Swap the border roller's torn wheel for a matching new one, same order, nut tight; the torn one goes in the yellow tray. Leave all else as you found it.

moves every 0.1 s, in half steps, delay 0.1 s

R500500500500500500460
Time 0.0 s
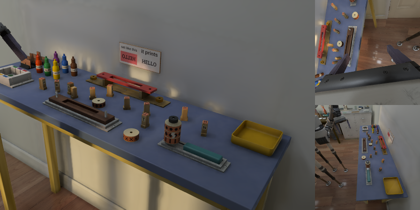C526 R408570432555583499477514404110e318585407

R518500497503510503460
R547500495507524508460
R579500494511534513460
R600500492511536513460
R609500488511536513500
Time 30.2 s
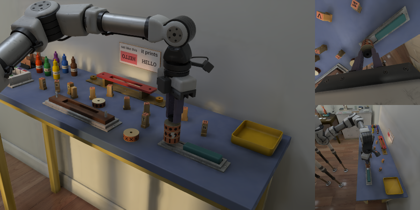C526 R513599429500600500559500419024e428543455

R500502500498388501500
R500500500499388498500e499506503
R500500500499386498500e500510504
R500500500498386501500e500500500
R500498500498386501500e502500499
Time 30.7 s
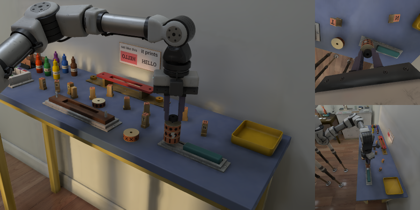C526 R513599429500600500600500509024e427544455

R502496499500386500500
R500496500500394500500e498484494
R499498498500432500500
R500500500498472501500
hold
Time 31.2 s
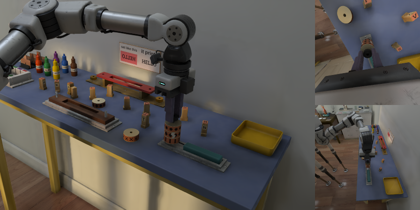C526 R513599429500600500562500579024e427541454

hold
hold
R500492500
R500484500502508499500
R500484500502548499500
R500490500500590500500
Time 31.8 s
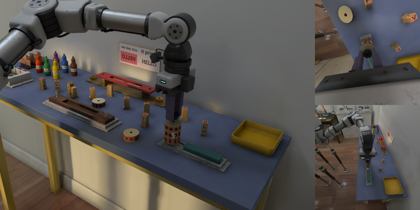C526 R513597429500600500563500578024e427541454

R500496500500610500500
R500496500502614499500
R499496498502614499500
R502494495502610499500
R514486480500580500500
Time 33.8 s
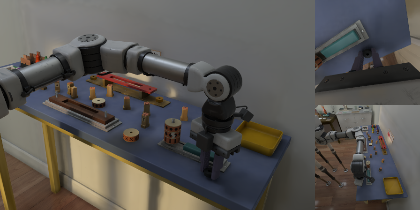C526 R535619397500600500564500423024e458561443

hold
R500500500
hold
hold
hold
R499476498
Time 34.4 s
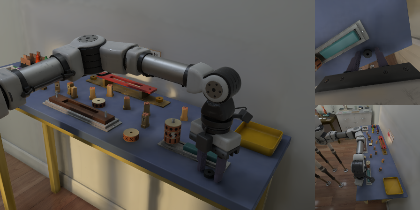C526 R535619397500600500564500423042e458561443

R498450501502500499527
R498434507508504488500
R496432519517510477500e467460515
R483428539518512469500
R467426560518512469500
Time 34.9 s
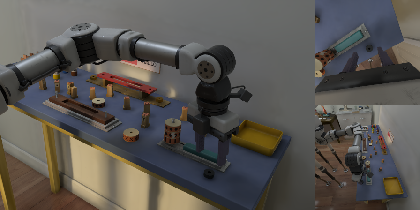C526 R534605400511599507560499420065e455554444

R454434575521512471500
R448450582521514471500
R445468587518514469500
R446482589518512469500
R454502575519512471500
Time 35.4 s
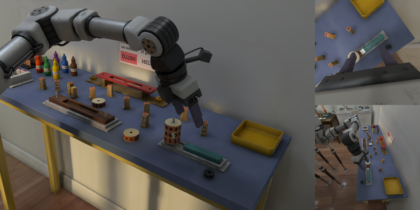C526 R522592421540589521550498414069e427547456

R467520555520512473500
R484542530513506482500
R495556510
R500552500500500500500
R500536500
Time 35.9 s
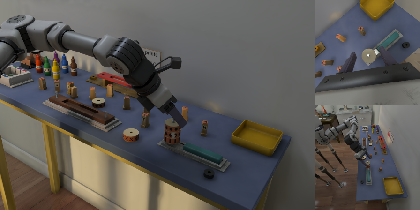C526 R516600430555579528545500411069e407555462

R500518500
hold
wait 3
R500500500500500500470
R502500499
hold
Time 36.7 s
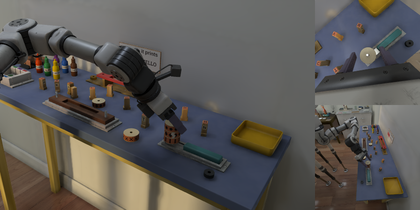C526 R516603430555579527545500410069e408557462

hold
R501500502
hold
hold
hold
R500492500
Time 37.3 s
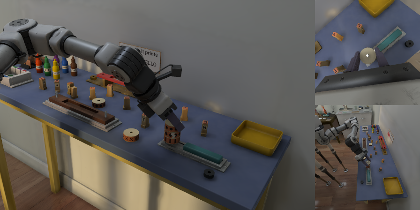C526 R516603430555579527545500410043e408557462

R500482500
R500470500
R500462500
R500454500
R500450496500498500500
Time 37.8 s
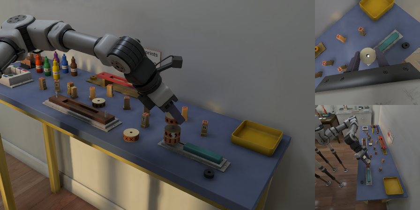C526 R516597430555579527545500411043e408554462

R500460478500490500500
R501482457500480500500
R502512437500476500500
R500538427500476500500
R501562435500476500500
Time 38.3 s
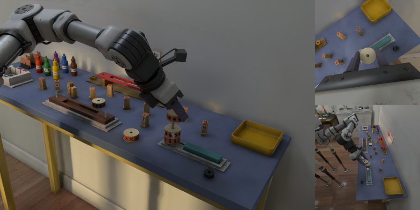C526 R516592421551579535557500418043e416547459

R500576451500474500500
R498576471498474501500
R497566486498476501500
R497554497500486500500
R500546500500494500500
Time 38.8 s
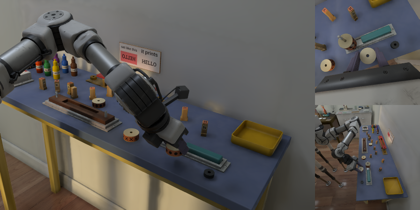C526 R516610411542579545573500432043e435549454

R500534500
R500522500
R500514500
R500510500500500500527
R500506500
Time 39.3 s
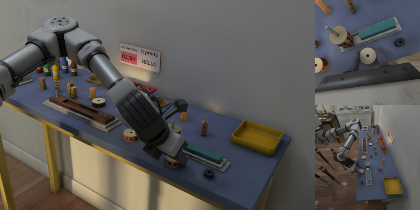C526 R516617411541579545574500433043e438553454

hold
hold
hold
hold
hold
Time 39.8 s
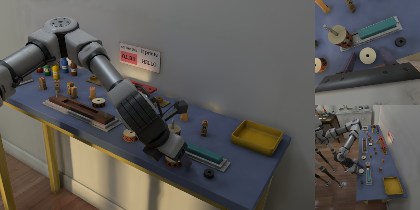C526 R516618411541579545574500433070e438553454

hold
R500476500
R500450500500502500500
R500436500500506500500
R500434500502510499500
R503420501502512499500
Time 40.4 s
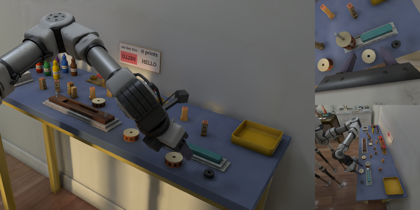C526 R516609411542579544573500431070e435549454

R503406503502512499500
R502400510501512497500
R501400513501514497500
R501402519501514497500e469500510
R502406527502512499500e478518515
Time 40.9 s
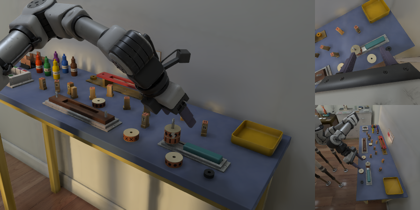C526 R517586413548578540564500423070e426541454

R501422547502512499500e468520517
R498444563502512499500
R498498563501512497500
R499554554501512497500
R501588536501512497500
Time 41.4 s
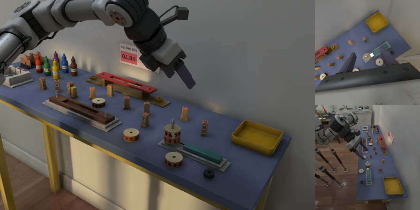C526 R516570425553577535555500417070e417546458

R500596522501512497500
R499586509502512499500
R499574503500512500500
R500566500
R500564500
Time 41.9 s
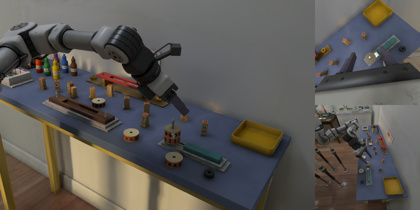C526 R516592431558576530545500411070e409561463

R500558500
R500552500
R500540500
R499528498
hold
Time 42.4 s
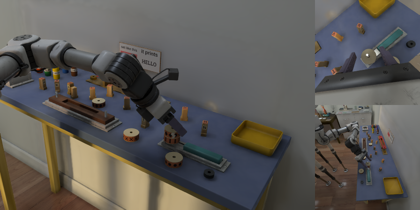C526 R516606431558576529545500411070e408569464

R500504500
hold
hold
hold
R500500500500500500469
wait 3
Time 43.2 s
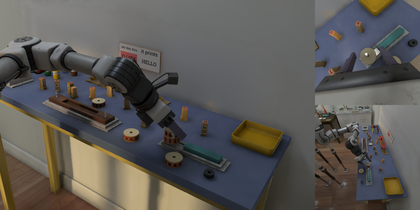C526 R516608431558576529545500411065e408570464

hold
hold
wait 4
R500490500
R500478500
R500460500
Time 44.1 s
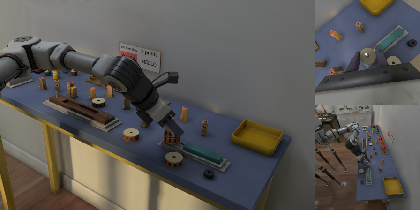C526 R516607431558576529545500411043e408569464

R500446500
R500434500
R504430500
R522438502500494500500
R548456507500488500500
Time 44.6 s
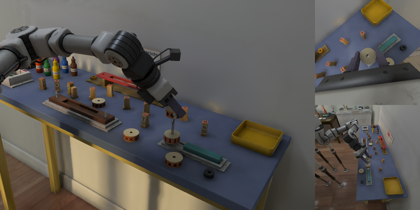C526 R517591431558576529545500411043e409562463

R577476511500484500500
R598488516502484499500
R607500517502484499500
R610506518501484497500
R609514516499484498500
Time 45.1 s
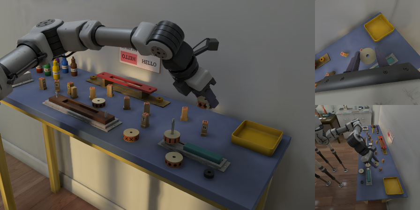C526 R539587434552577537557500418043e429555458

R609520516501484497500
R607530517501482497500
R604538516501482497500
R600548515500484500500
R591556515500484500500
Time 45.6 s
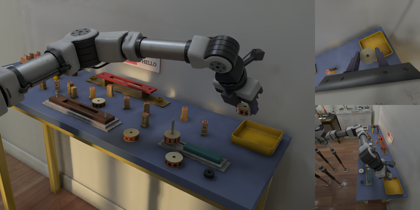C526 R567594439547576545569500428043e454558446

R564564512501484497500
R537564507501486497500
R515542505502490499500
R505516502500496500500
hold
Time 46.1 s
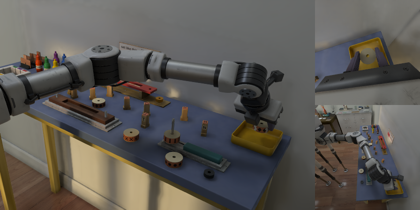C526 R579608441541576550577500436043e468565435

hold
hold
R496504501
R491510505
R493524505
R497534503
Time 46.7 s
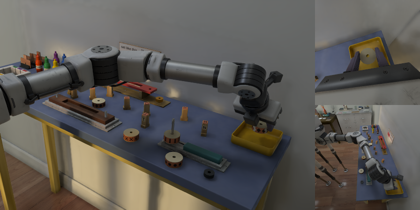C526 R578609441541576550577500436043e467566436

R500532500
R500524500
R500516500
R500510500500500500510
R500504500500500500509
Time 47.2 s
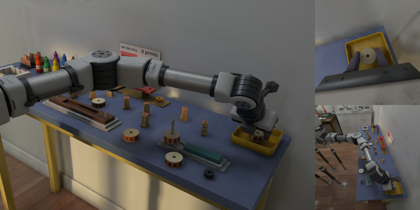C526 R578616442541576550577500436043e467569436

R500502500
hold
hold
hold
hold
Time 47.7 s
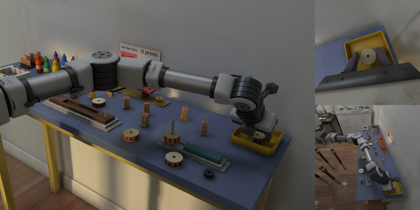C526 R578616442541576550577500436052e467570436

hold
R500486500
R500470500
R500458500
R496454501500500500518
R476458509500496500500
R450464519500492500500
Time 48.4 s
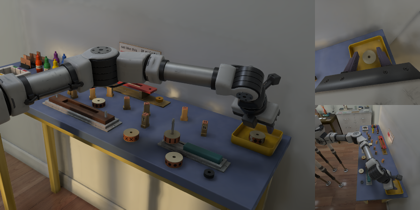C526 R577609442541576550577500436052e467566436

R424474531498490501500
R405478538498490501500
R396486542499490503500
R394490542499490503500
R392492543499490503500
